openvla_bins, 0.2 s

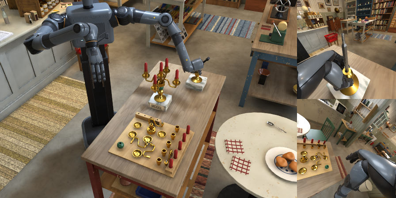R -255 -137 1402, 0 77 63, 29 60 -74, 96, tips 17 -13 122, 29 106 123, 6 107 125, -18 107 121. L 360 -197 1961, 44 49 75, 55 52 -66, 31, tips 18 -22 123, 25 -69 125, 6 -70 125, -14 -43 56. Base. Camera 1205, 0 -78 -63

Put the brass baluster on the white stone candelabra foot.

128 128 128 128 128 128 255 128 128 128 128 128 128 128 128 128 128 128 128 129 128 129 128 128 128 39 128 128 128 128 128 128 128 128 128 128 128 128 128 128 128
